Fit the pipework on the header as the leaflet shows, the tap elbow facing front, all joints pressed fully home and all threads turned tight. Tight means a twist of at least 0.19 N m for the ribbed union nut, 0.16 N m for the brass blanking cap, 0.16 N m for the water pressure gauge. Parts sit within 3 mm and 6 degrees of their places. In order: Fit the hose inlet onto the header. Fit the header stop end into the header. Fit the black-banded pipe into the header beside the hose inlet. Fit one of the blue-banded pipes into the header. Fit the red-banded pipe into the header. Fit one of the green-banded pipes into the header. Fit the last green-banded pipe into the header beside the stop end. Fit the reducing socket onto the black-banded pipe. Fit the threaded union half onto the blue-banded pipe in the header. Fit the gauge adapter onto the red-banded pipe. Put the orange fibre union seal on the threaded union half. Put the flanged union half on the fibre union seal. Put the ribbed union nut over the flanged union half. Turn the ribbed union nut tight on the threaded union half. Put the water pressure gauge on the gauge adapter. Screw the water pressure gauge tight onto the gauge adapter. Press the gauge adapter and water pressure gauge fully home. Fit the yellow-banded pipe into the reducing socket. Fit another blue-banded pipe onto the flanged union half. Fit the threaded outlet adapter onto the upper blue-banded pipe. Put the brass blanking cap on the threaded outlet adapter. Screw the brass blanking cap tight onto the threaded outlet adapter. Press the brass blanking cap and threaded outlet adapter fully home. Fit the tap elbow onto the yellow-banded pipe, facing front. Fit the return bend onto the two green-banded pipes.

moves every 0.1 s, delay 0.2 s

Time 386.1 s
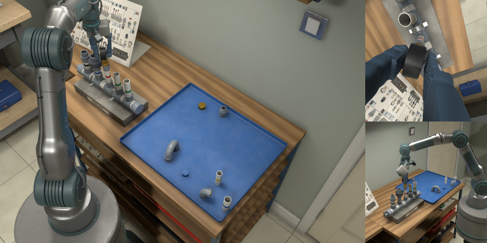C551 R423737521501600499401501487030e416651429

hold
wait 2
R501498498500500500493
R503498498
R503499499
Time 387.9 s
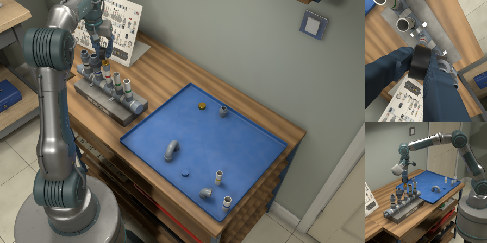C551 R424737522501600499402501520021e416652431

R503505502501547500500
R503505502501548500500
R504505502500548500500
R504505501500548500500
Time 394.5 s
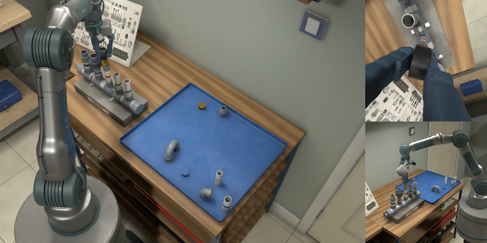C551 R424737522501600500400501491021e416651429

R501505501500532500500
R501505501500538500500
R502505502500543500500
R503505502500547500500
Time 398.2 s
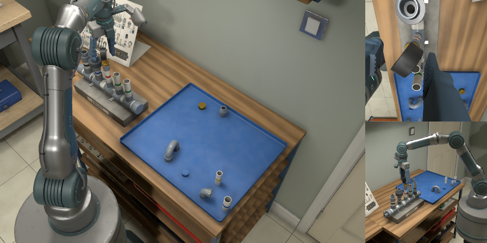C551 R432737527501600499575500567065e419654435

R487499503501444500500
R486498501501444500500
R487498499500444501500
R487498497500445501500
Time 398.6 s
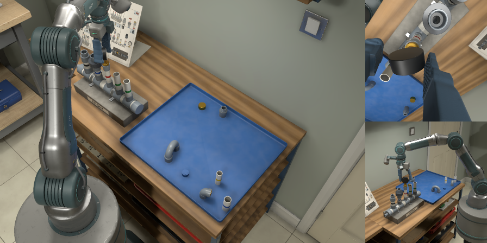C551 R427737529501600499506501600065e418655436

R487499494500445501500
R488499491500444500500
R490498488500444500500
R492498487500444501500
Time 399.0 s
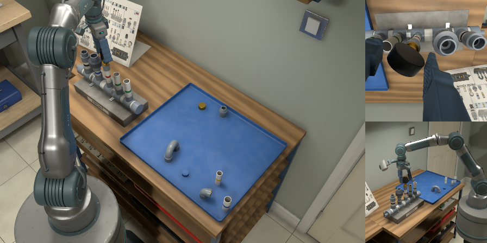C551 R422737527501600499434501575065e416654435

R495499487500448501500
R497499488500455500500
R499499489500464500500
R500498491500473500500
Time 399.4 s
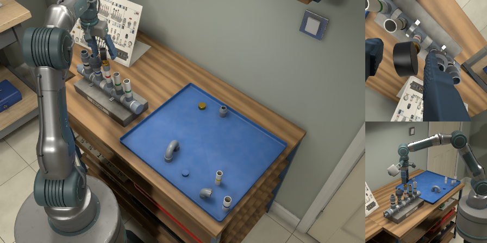C551 R419737523501600500401501512065e415651430

R505498495500483500465
R511499499
R513499500
R508499500
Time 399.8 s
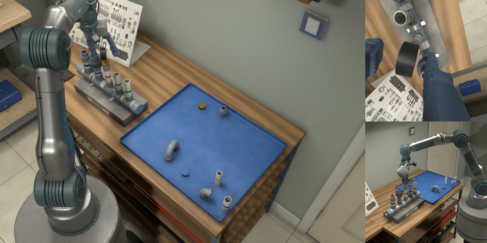C551 R421737521501600500401501485060e415650429

hold
R500498498500500500500
hold
hold
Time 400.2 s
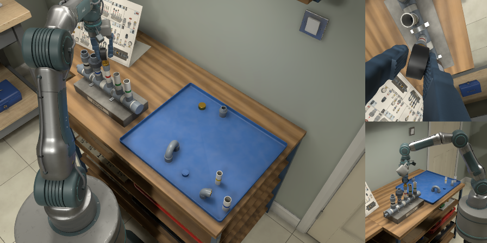C551 R423737521501600500401501485030e416651429

R500499499
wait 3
R502498498500500500493
R503498499
R502499499
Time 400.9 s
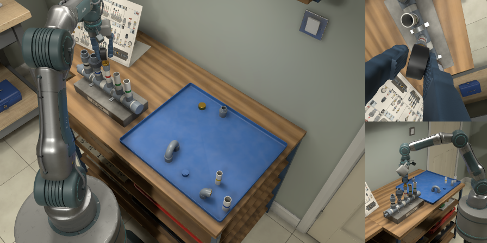C551 R423737521501600499401501485030e416651429

R500500499500500500497
R500501498
R500502498500500500490
R500503498500500500490
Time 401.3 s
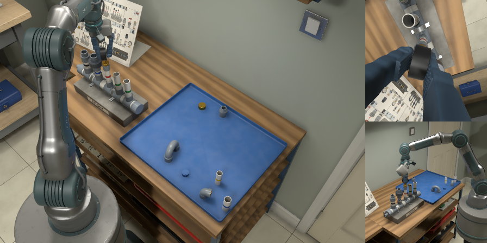C551 R424737521501600499401501485022e416651429

R500504498500501500490
R500504499500505501500
R500505499500511501500
R500505500500518501500
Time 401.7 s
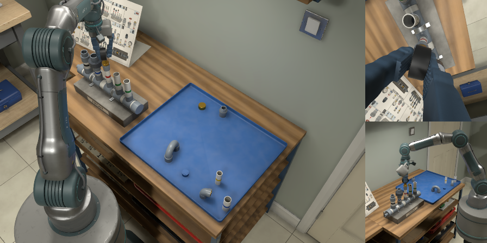C551 R424737522501600499401501488021e416651430

R500505501500524501500
R500505502500532501500
R501505502500538501500
R501505502500543500500
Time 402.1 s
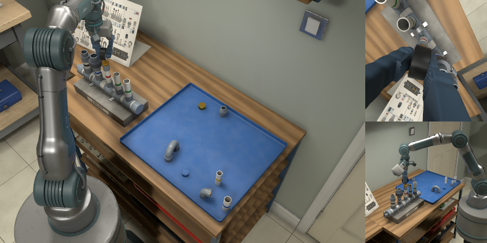C551 R424737522501600499402501520021e416652431

R502505502501546500500
R503505502501548500500
R504505501501549501500
R504505501501549500500
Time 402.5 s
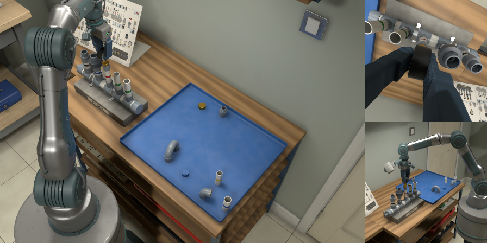C551 R425737524501600499431502573021e417652432

R504505500501549500500
R504505499501549500500
R505505499501549500500
R505505498501549500500
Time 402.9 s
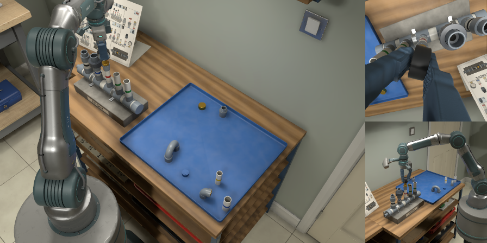C551 R426737524500600499492501600021e417653433

R504505497500549499500
R504505496500549499500
R504505496500548499500
R503505495501545499500
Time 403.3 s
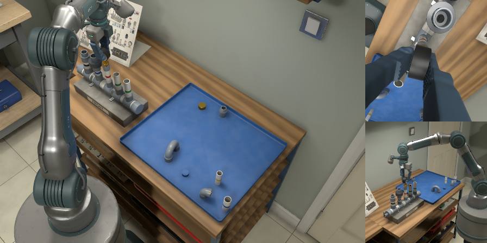C551 R428737524500600499556501583021e418653433

R503505495501542499500
R502505495500536499500
R502505496500530499500
R501505497500522499500
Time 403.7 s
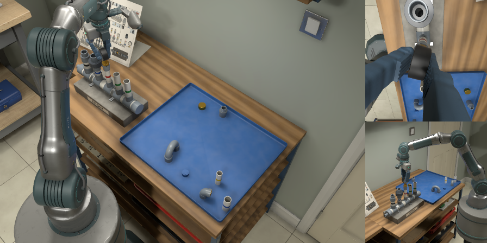C551 R429737523500600500590500543021e418652431

R501505497500516499500
R501505497500509499500
R500505498500504499500
hold
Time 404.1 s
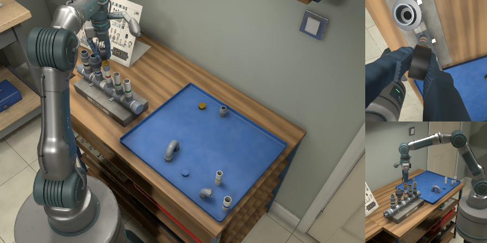C551 R429737522500600499599500516021e418652431

hold
hold
R501503499500500499540
R503501499500500499540
R510499500500500499540
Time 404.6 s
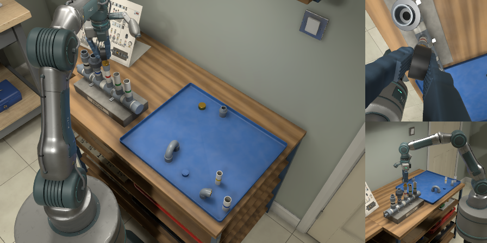C551 R429737522500600499599500515021e418652431

R515495500501499500523
R512495501501493500500
R504497503500485500500
R498498505500474499500
